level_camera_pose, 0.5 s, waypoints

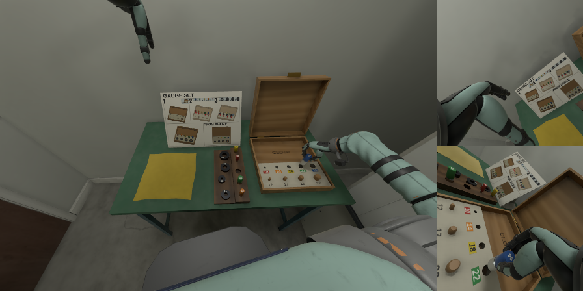R 408 539 391, -1 100 0, -60 0 80, 17, tips 13 22 104, 19 51 105, 3 53 105. L -162 114 383, 0 100 0, 24 0 -97, 81, tips 13 10 103, 18 -89 104, 3 -90 105. Base. Head -14 49. Camera 658, 0 76 65, 100 0 0
R602635348499600500440500580017t500500500i500500500m500500500 L460528346500600500524500403081t500500500i500500500m500500500 B500500500 E500500

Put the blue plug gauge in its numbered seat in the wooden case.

R618641349500600500440500580002t503521493i498486494m500493497 L459528346
